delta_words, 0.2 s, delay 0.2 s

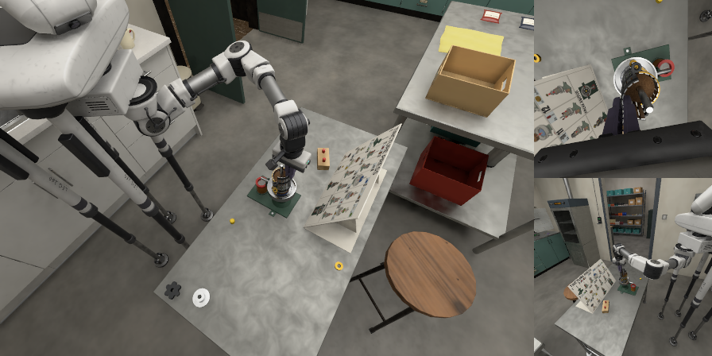R 44 707 473, -1 100 -1, -84 0 54, 4. Base. Camera 928, -4 84 54, 100 5 0

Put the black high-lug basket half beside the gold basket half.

R left 1 down 17 near 1 tipright 1 close 4 B500500500
